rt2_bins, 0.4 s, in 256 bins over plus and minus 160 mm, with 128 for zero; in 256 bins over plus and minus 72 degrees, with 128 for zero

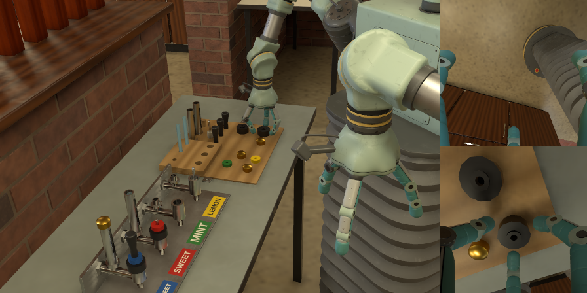R 39 -595 23, 0 0 -100, -96 27 0, 54, tips 0 -35 147, 31 17 147, -30 17 147. L 399 213 354, 0 0 -100, 0 -100 0, 142, tips 0 82 147, 71 -41 147, -71 -41 147. Base. Camera 862 665 849, -40 -76 -51, -87 50 -6

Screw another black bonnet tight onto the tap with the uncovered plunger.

0 128 128 126 128 128 129 158 128 128 128 128 128 128 128 128 128 128 128 128 128 128 128 0 128 128 128 128 128 128 128 128 128 128 128 128
